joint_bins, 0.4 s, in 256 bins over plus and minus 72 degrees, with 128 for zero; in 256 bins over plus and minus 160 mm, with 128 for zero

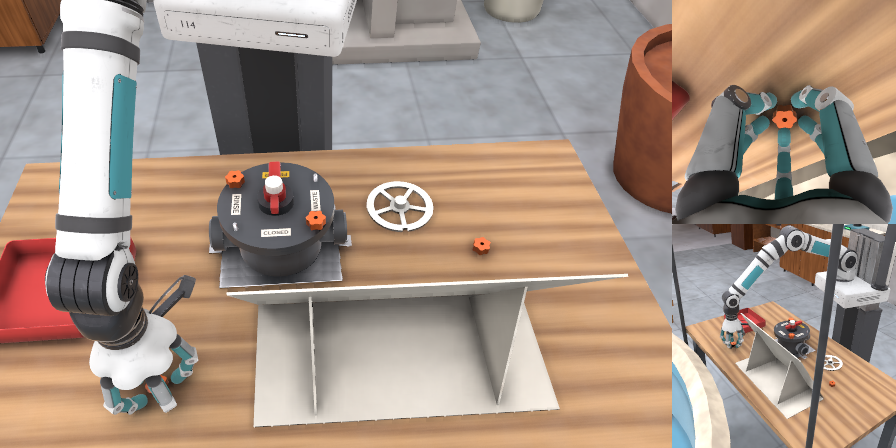R joints -4 61 73 0 45 -8, 704 49 17, 0 0 -100, 98 21 0, 40, tips 0 -28 147, 27 -9 147, 16 22 147, -16 23 147, -27 -9 147. Torso joints 726. Camera 969 345 724, -64 -11 -76, -17 99 1

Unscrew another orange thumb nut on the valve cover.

127 113 144 127 127 167 64 128 128 128 128 128 128 128 128 128 128 128 128 128 128 128 128
